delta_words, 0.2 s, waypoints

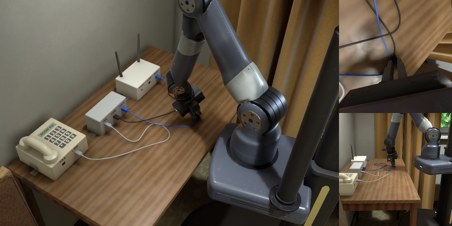R 122 1035 1083, 36 90 24, 75 -44 50, 13. Camera 1842, 1 69 72, 100 -2 0

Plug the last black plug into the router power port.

R down 5 away 1 cw 3
